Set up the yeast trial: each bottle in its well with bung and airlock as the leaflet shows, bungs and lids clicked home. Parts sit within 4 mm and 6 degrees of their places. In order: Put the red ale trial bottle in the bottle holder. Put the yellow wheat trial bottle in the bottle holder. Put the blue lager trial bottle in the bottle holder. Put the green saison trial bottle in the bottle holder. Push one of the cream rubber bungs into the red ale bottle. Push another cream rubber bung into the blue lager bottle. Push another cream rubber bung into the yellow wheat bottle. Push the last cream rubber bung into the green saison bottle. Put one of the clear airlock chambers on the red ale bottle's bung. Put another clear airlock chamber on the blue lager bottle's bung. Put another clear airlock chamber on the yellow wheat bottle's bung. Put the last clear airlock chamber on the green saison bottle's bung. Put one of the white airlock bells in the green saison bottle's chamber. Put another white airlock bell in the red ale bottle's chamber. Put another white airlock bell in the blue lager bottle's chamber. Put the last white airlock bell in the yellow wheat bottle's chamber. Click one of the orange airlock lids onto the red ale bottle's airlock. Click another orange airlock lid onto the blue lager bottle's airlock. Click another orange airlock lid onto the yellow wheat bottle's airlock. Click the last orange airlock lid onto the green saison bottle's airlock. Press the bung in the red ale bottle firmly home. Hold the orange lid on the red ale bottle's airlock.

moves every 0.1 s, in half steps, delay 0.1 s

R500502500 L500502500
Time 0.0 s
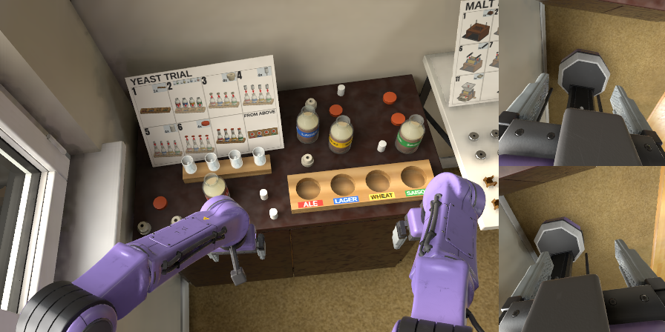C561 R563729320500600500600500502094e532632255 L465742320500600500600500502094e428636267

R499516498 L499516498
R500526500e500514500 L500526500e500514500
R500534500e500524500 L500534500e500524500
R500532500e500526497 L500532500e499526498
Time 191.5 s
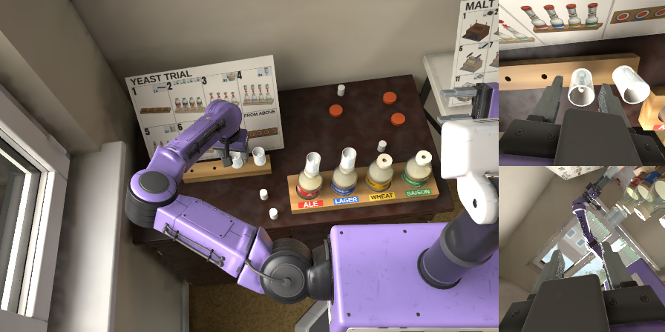C561 R589731404400500500500582443057e671683342 L456781403500600500598500482055e430689333

hold
hold
L500510500500500500460
L500510500500500500460
L500510500500500500460
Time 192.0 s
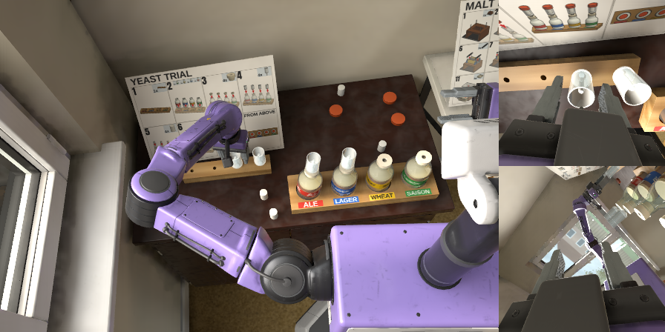C561 R589731404400500500500582443057e671683342 L456781403500600500598500482033e430689333

L500510500500500500490
L500508500500500500490e497506497
L500502500500500500490
L500492500
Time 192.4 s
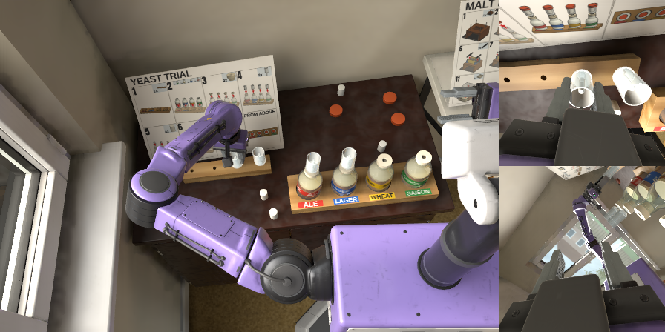C561 R589731404400500500500582443057e671683342 L456781403500600500598500482033e430689333

L500476500
L500464500
L500466500
L502478499
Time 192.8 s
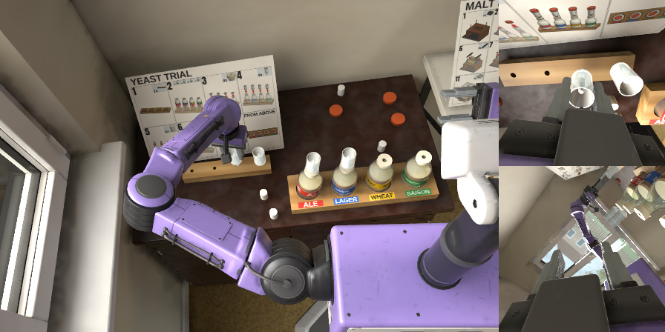C561 R589731404400500500500582443057e671683342 L456774403500600501598500482033e429688330

hold
L500504500
hold
hold
hold
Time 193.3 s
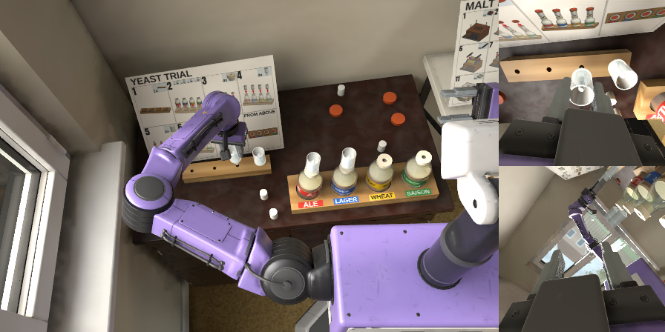C561 R589731404400500500500582443057e671683342 L456772403500600500598500482033e429688330

L500498500500502500500
L500480500500506500500
L500450500500510500500
L500422500500516500500e493490480
L504400499500520500500
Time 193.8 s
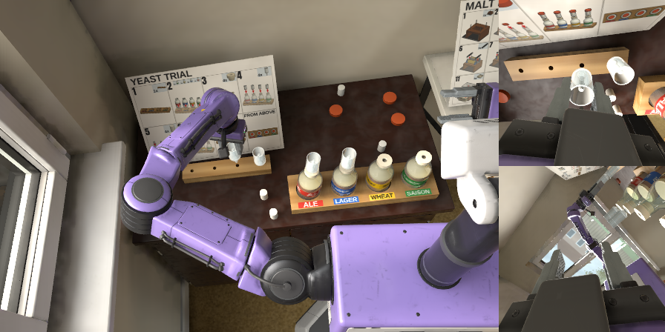C561 R589731405400500500500582442057e671683342 L456765403500600501597500478033e428686327

L510390499498524501500
L527388504498526501500
L546394508498528501500
L574410511500528500500e531450524
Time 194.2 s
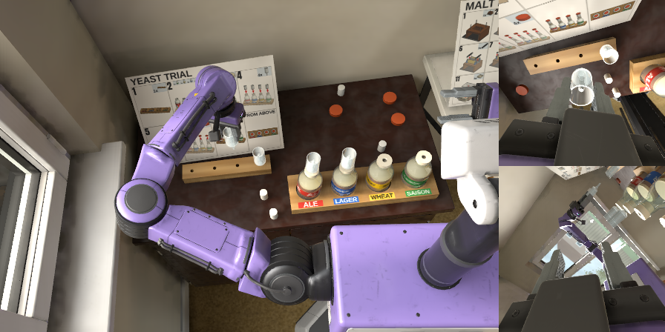C561 R589731404400500500500582443057e671683342 L458746404500600501594500465033e428682325

L595432514500530500500
L612460515499530498500
L619482517499530498500
L625498515500530500500e556468557
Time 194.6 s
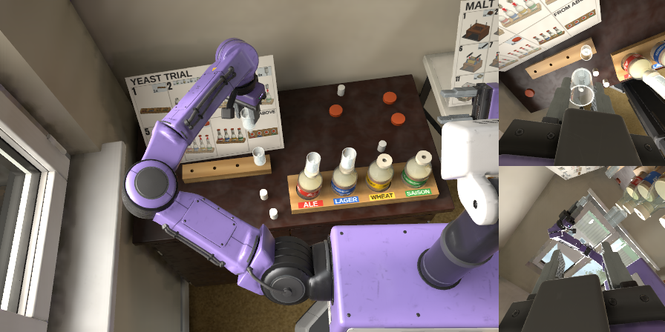C561 R589731404400500500500582443057e671683342 L477730406500600500584500446033e438670334

L630506511502530499500
L630508503502532499500
L628510494500532497500
L626510483500530497500e559482542
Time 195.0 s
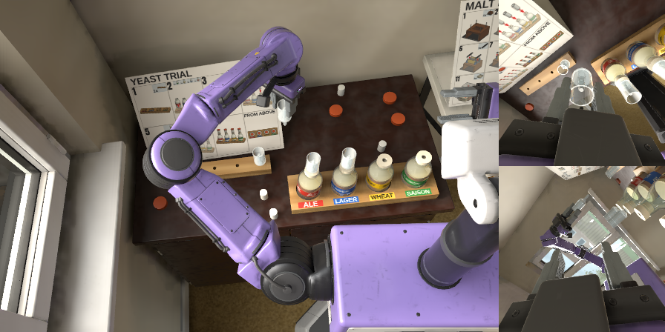C561 R589731405400500500500582443057e671683342 L497729408500600500574501432033e447666342

L627510474500530497500e558486538
L624510464502530499500e557486533
L622512455502530499500e560486528
L618510448502528499500e559484524
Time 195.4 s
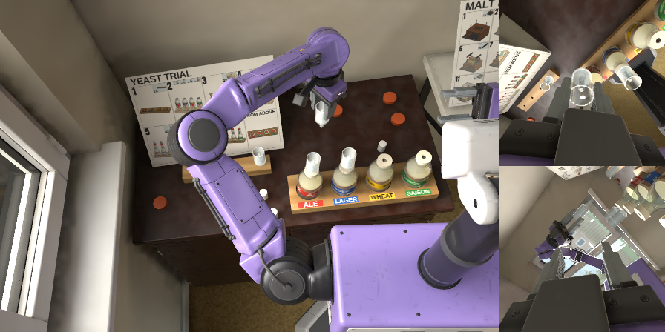C561 R589731404400500500500582443057e671683342 L521728404500600500559500419033e458662349

L616510442500526497500e562486521
L613510439499526498500e564486520
L610514439499524498500e568488519
L596528446499520498500e564496520
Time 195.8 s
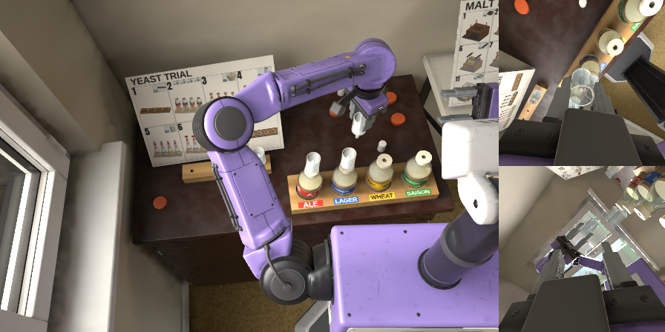C561 R589731404400500500500582443057e671683342 L542728394500600501544501410033e470659353

L576544457500516497500e554506520
L545552475e533512517
L519548489e514514514
L502534499
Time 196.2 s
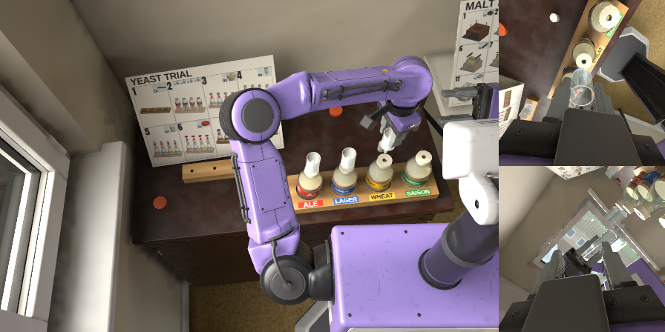C561 R589731404400500500500582443057e671683342 L558734385501600500534500406033e481660357

L497522500500500500500
hold
hold
hold
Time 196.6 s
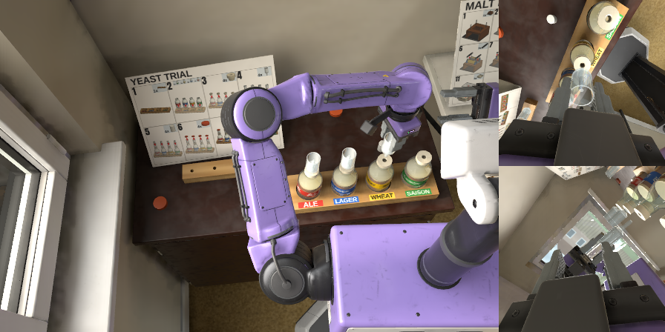C561 R589731404400500500500582443057e671683342 L557737385501600500533500406033e481661358

L500518500
L500528500
L502538499
L500540500
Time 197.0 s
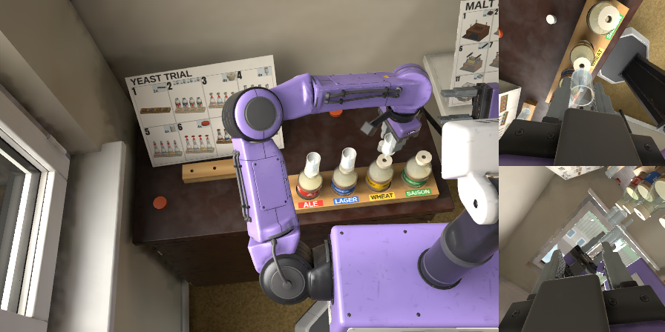C561 R589731404400500500500582443057e671683342 L558739385501600500534500406033e481662358

L500538500
L500536500
L500536500
L499536498
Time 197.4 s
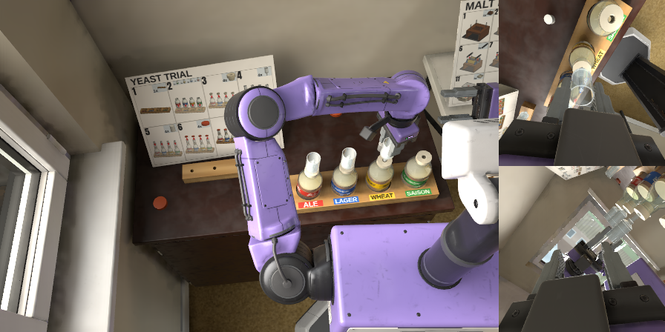C561 R589731404400500500500582443057e671683342 L558744385501600500534500406033e482663360

L500534500
L500530500
L500524500
hold
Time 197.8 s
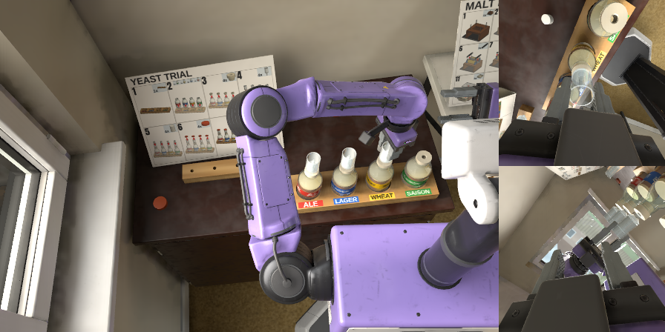C561 R589731404400500500500582443057e671683342 L558748385501600500534500406033e483664361

hold
hold
hold
L500512500
L500510500500500500520
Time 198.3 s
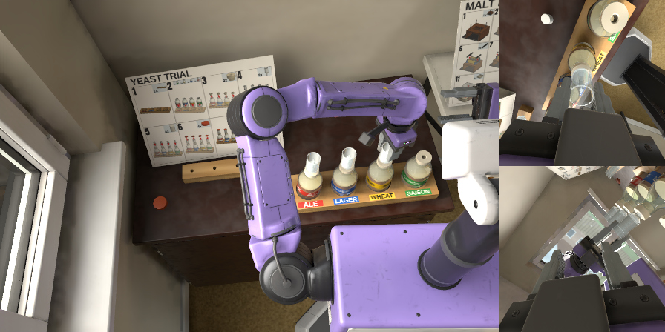C561 R589731404400500500500582443057e671683342 L558748385501600500534500406033e483664361

hold
hold
L500508500
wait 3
L500496500e494500500
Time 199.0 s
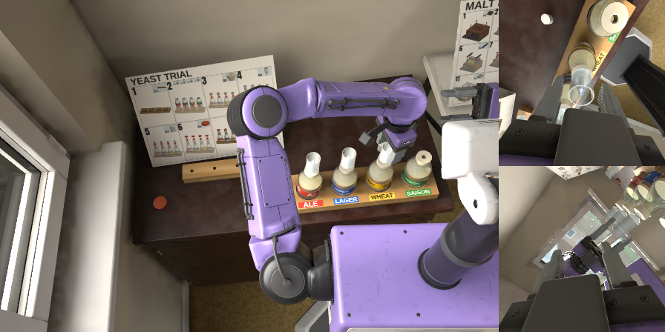C561 R589731404400500500500582443057e671683342 L558748385501600500534500406053e483664361

L498478501e492494494
L492450506500496500500e484480484
L480436514500490500505e478472477
L450456534500484500500e461484478
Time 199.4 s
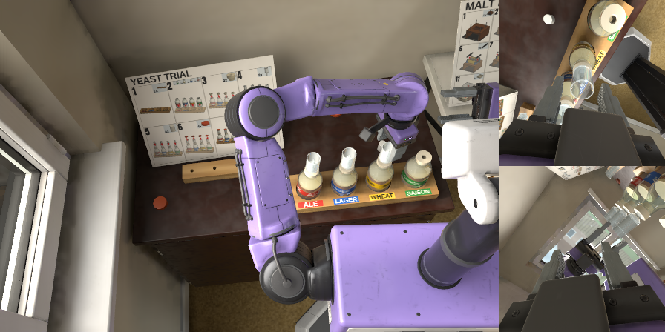C561 R589731404400500500500582442057e671683342 L557743386501600500534500406053e481663359

L420496554500478500497e446504485
L399530569500472500500e440520493
L394544573500470500500e442524496
L392548567498470501500e444526495
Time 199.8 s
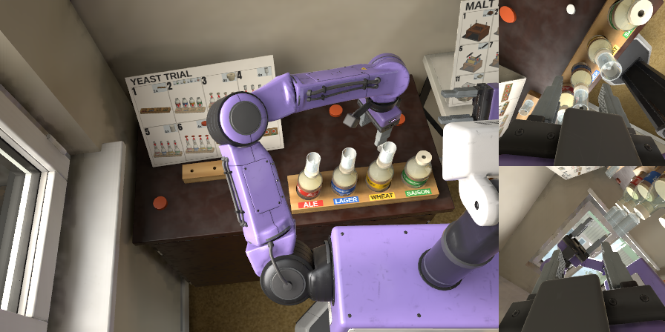C561 R589731404400500500500582443057e671683342 L545737394501600501546500411055e472662356

L391548560500468503500e444526492
L387548548501468502500
L382550537501466502500
L377550525500468500500
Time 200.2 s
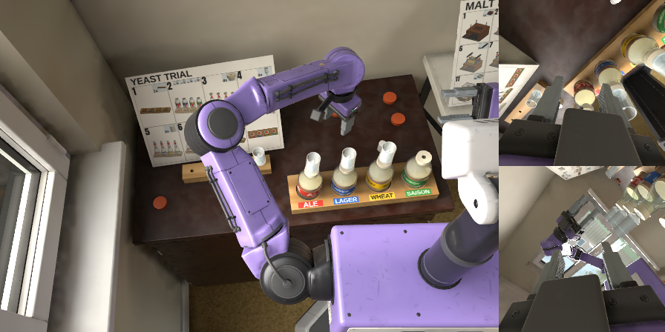C561 R589731404400500500500582443057e671683342 L522746407501600500565500424055e459668354

L375548513500468500500e432526466
L377548499500468500500e428528458
L376548489500468503500e430528451
L377548484500470503500e434526446
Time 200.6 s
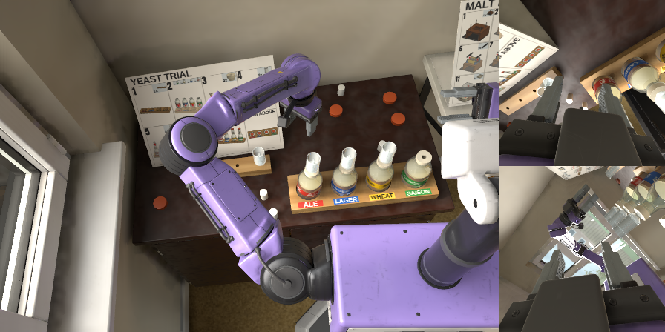C561 R589731404400500500500582443057e671683342 L499753409501600500580499439055e446673346

L380548481498472501500e437534446
L396558482500476500500
L417568486500482500500
L452566493
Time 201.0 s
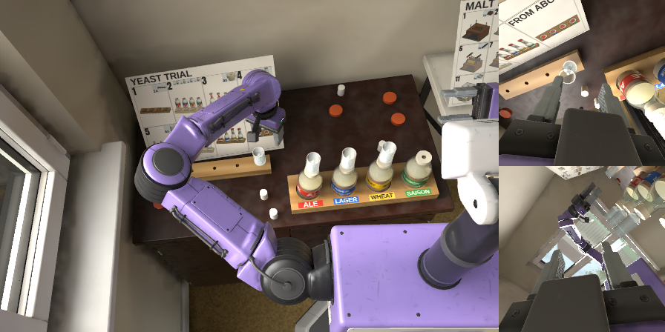C561 R589731404400500500500582443057e671683342 L480760406501600500588499453055e437678339

L480554498500496503500
L497534500
hold
hold
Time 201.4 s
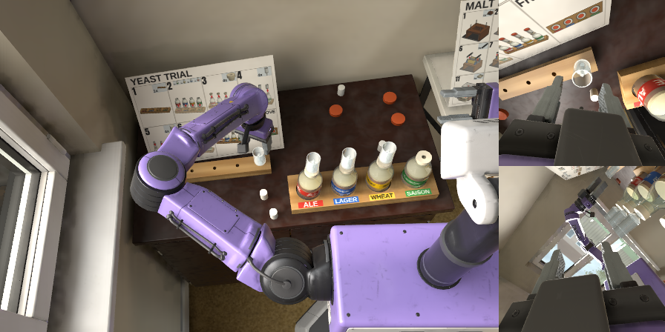C561 R589731405400500500500582442057e671683342 L474769405500600500590500457055e435681338

hold
L500510500
L501512502
L501522502
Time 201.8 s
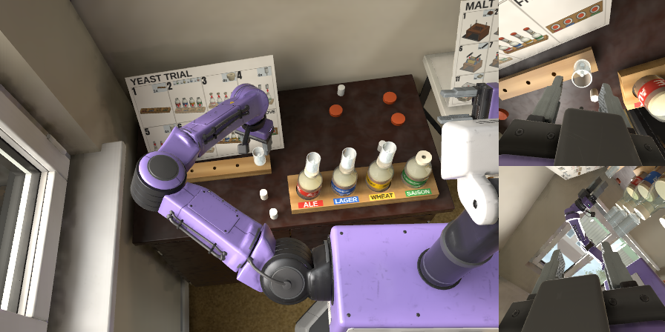C561 R589731404400500500500582443057e671683342 L474769405500600500590500457055e435681338

L500534500
L499556498499500498500
L500570500e504524517
L500568500
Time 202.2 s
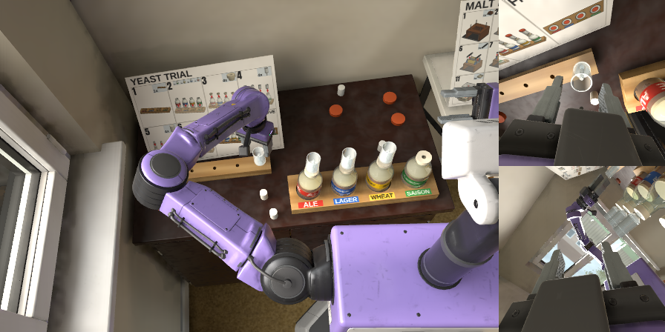C561 R589731404400500500500582443057e671683342 L474773405500600500590500457055e435682340

L500552500
L500530500
hold
hold
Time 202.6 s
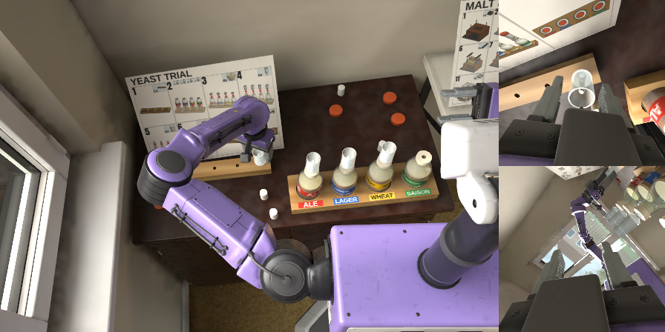C561 R589731404400500500500582442057e671683342 L474781405500600500590500457055e436686342

hold
L500510500500500500460
L500510500500500500460
L502510499500500500460
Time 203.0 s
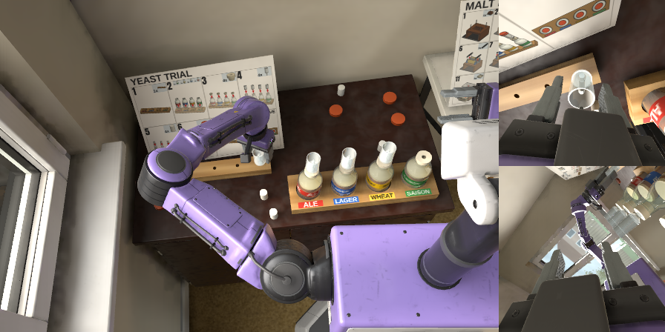C561 R589731404400500500500582443057e671683342 L474781405500600500590500457034e436686342

L502510499500500500490
L500506500500500500490
L500498500500500500490
L500484500
L500468500
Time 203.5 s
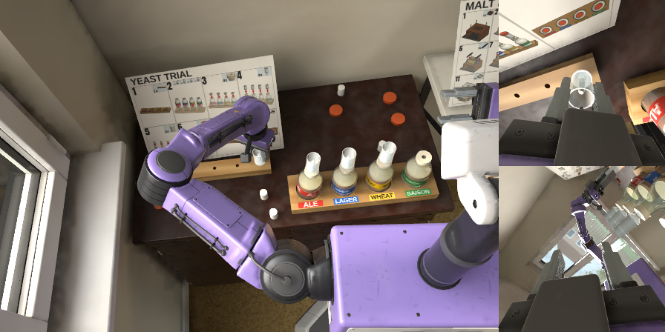C561 R589731404400500500500582442057e671683342 L474780405500600500590500457034e436685342

L500464500
L499472498
L499488498
L500500500
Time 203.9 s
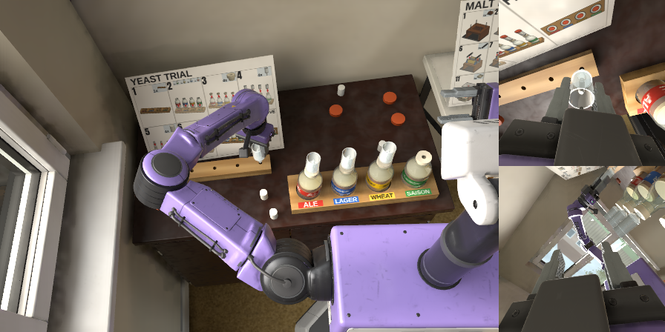C561 R589731404400500500500582443057e671683342 L474773405500600500590500457034e435682339

hold
hold
hold
L511506504500502500500
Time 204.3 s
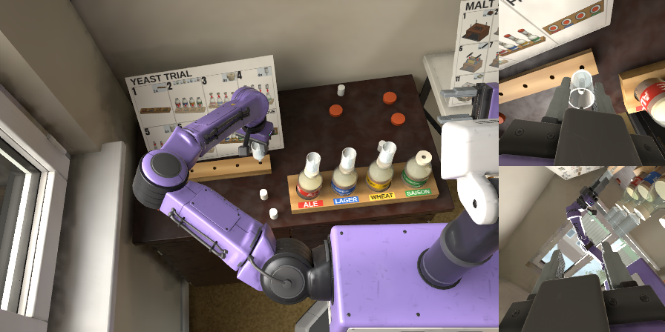C561 R589731404400500500500582442057e671683342 L474772405500600500590500457034e435682339

L527500511500504500500e510498515
L556490523500508500500
L580482532500512500500
L600476541502518499500
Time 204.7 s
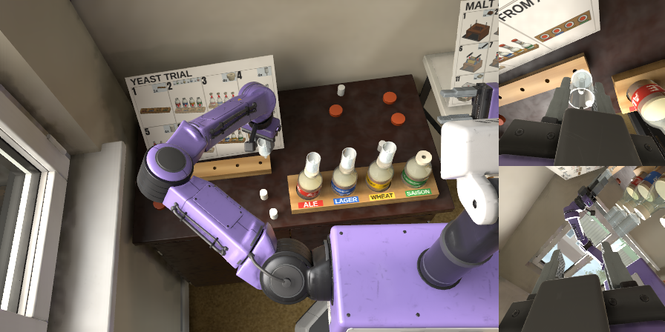C561 R589731404400500500500582443057e671683342 L482769408500600499588500453034e440680345

L611472545502520499500e571480560
L615470547502522499500e576486559
L615470547502522499500e582490557
L616468541502524499500e584490550
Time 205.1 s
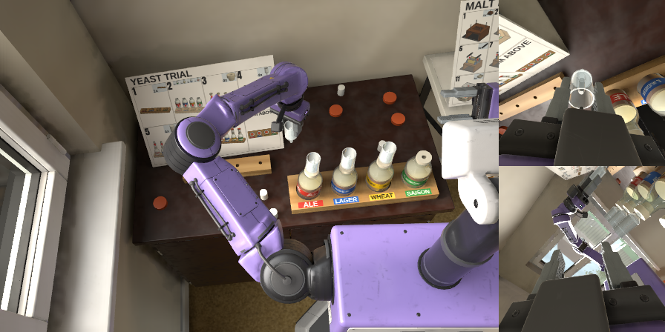C561 R589731404400500500500582443057e671683342 L500763416500600500582500443034e451677353

L619468533502524499500e584492544
L622466520502524499500e583492537
L623466509500524500500e583492530
L621464495500526500500e578488521
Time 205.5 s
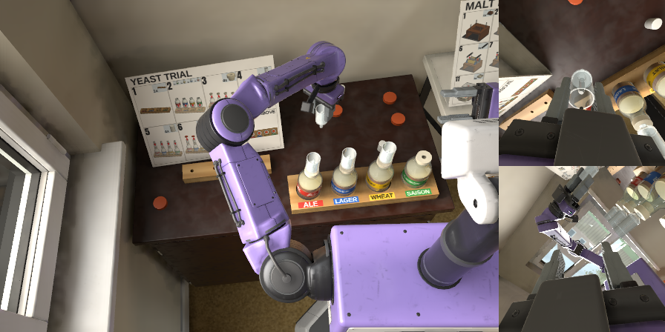C561 R589731404400500500500582443057e671683342 L523755422500600500572499431034e467676362

L620464481502526499500e573486515
L615464463502526499500e565480506
L611466451500524500500e562478500
L605466438500524500500e556476495
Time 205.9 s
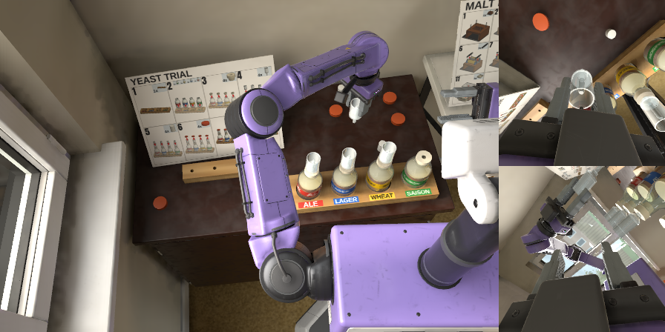C561 R589731405400500500500582442057e671683342 L545746417500600500559500420034e481673365

L600468429500524500500e550476492
L596470422500524500500e548474489
L594470419500522500500e551474486
L592470417499520498500e554474483
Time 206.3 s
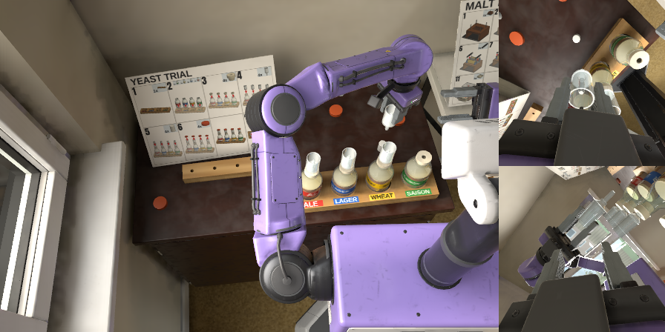C561 R589731404400500500500582442057e671683342 L563739404500600500547500411034e491668364

L590474417499520498500e555478482
L582494426499518498500e552488487
L568516438500514500500e547500494
L542534462500508500500
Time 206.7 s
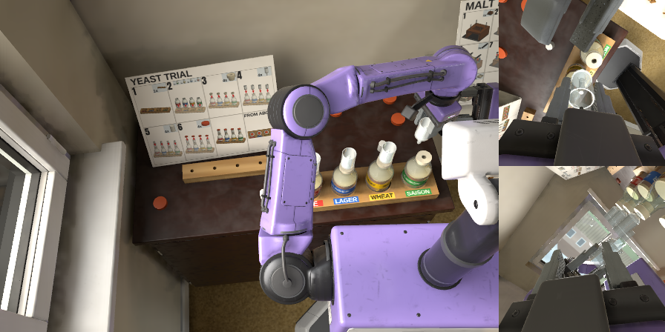C561 R589731404400500500500582443057e671683342 L581734389500600500535500406034e503664361

L517540483
L503534497
hold
L498512501
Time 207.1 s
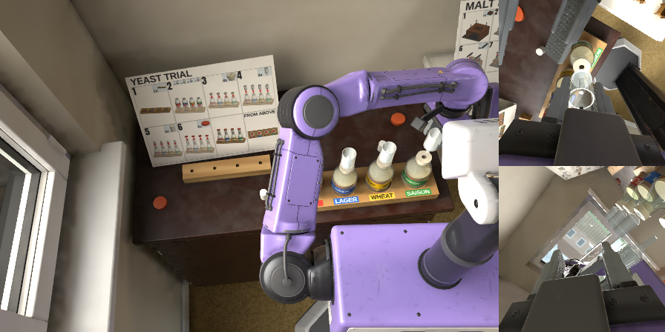C561 R589731405400500500500582442057e671683342 L583738386500600500533500406034e505666361

hold
hold
L497518500
L497530500
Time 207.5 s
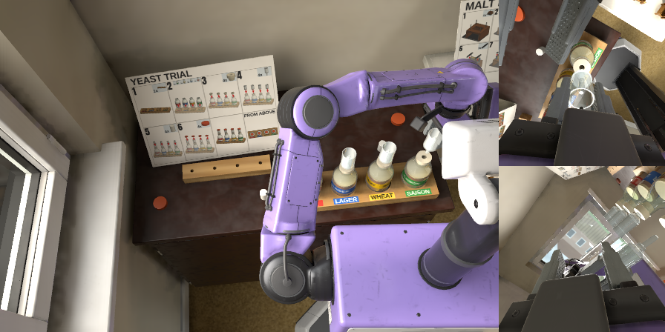C561 R589731404400500500500582443057e671683342 L583738386500600500533500406034e505666361

L496538498
L499540498
L499538498
L499536498
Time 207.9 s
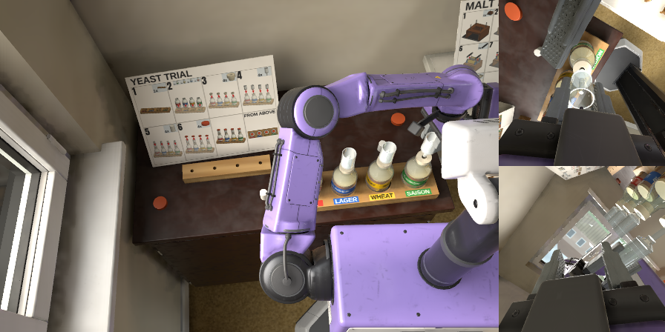C561 R589731404400500500500582443057e671683342 L583744386500600500533500406034e506667362

L500534500
L500536500
L500534500
L500532500e501514507
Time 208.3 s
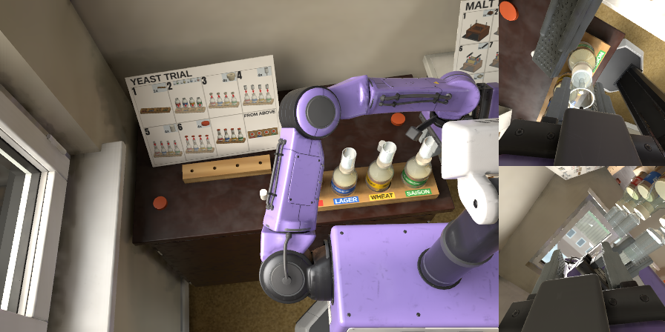C561 R589731404400500500500582443057e671683342 L583749386500600500533500406034e506669363

hold
hold
L500518500
hold
hold
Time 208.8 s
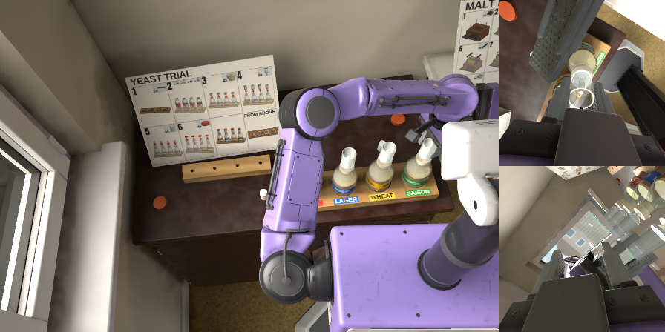C561 R589731404400500500500582443057e671683342 L583749386500600500533500406034e506670363

L500514500
L500510500500500500519
hold
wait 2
L499508498
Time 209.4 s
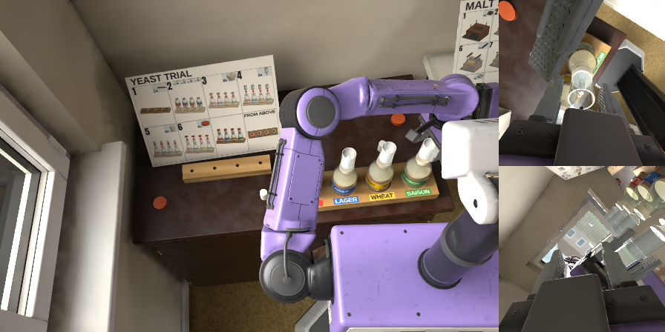C561 R589731405400500500500582442057e671683342 L583750386500600500533500406053e506670363

hold
hold
hold
L500498500
L500482500
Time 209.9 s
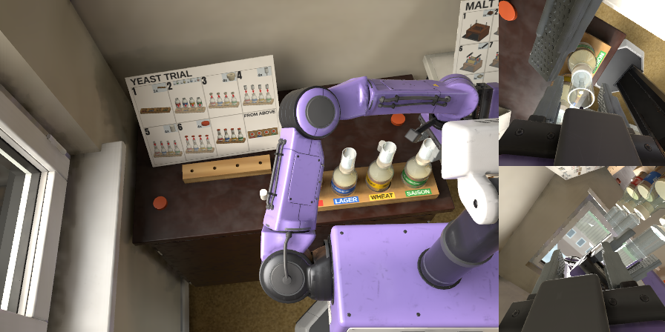C561 R589731404400500500500582443057e671683342 L583749386500600500533500406053e506670363

L498456501
L494436508500498500491
L479434534500494500500e479480491
L462448561500492500500e474494501
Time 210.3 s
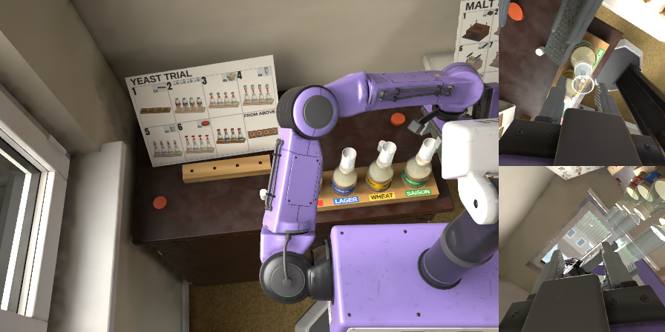C561 R589731404400500500500582443057e671683342 L582739387500600500534500406044e505666361

L447476586500488500500e472510510
L439500598500488500500e474520516
L440528600500488500500
L444550592500488500500
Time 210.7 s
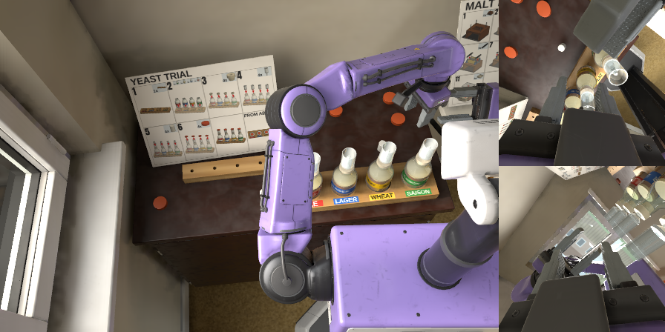C561 R589731404400500500500582442057e671683342 L573733403501600500540500409044e500667362

L457582570500486500500
L470606549501486502500
L487622524501488502500e504554523
L495628509501488502500
